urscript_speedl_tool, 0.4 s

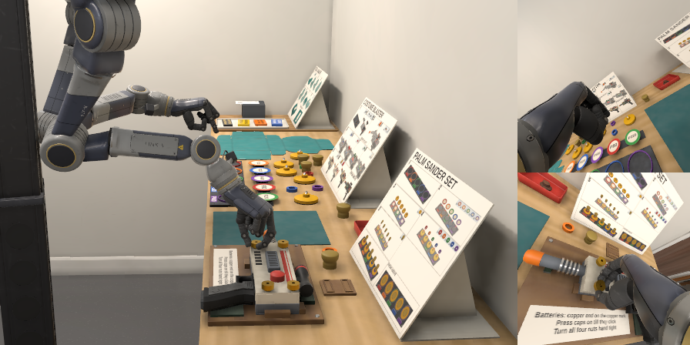R -1 553 1382, 0 100 -1, 96 0 -27, 14, tips 15 32 124, 24 64 125, 6 58 124, -10 43 56, -22 42 51. L -123 394 1849, 64 76 3, -76 65 -3, 0, tips 21 -44 80, 17 -48 125, 6 -44 74, -10 -40 66, -22 -39 59. Base. Camera 614, 0 27 96, 100 -1 0

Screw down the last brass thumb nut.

speedl(in_tool([0.003, -0.001, -0.002, 0.00, 0.01, 0.91]), a=5) # right
rq_move(255) # right
set_thumb([-0.002, -0.022, 0.010]) # right
set_index([0.002, 0.015, 0.007]) # right
set_middle([0.000, 0.009, 0.005]) # right
set_ring([0.000, 0.000, 0.000]) # right
set_little([0.000, 0.000, 0.000]) # right
speedl(in_tool([-0.002, 0.000, 0.001, 0.00, 0.00, 0.00]), a=5) # left
rq_move(255) # left
set_thumb([0.000, 0.000, 0.000]) # left
set_index([0.000, 0.000, 0.000]) # left
set_middle([0.000, 0.000, 0.000]) # left
set_ring([0.000, 0.000, 0.000]) # left
set_little([0.000, 0.000, 0.000]) # left
set_base([0.000, 0.000, 0.000])
